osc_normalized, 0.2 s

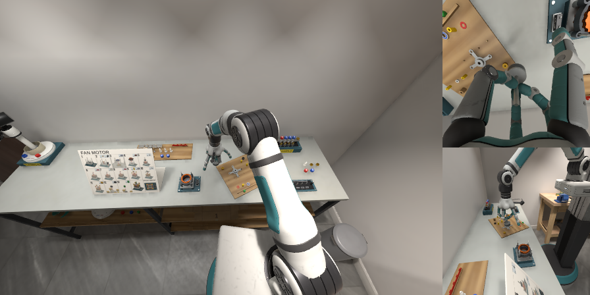R 591 300 1014, 0 -1 -100, 81 59 0, 3, tips 0 -9 132, 91 -30 145, 6 8 132, -6 8 132, -89 -29 145. Base. Camera 21 198 1808, 64 8 -76, 12 -99 0

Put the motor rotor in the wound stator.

[-0.163, 0.252, 0.020, 0.000, 0.000, 0.000, 1.00, 0.000, 0.000, 0.000, 0.000, 0.000, 0.000, 0.000, 0.000, 0.000, 0.000, 0.000, 0.000, 0.000, 0.000, 0.000, 0.000, 0.000, 0.000]
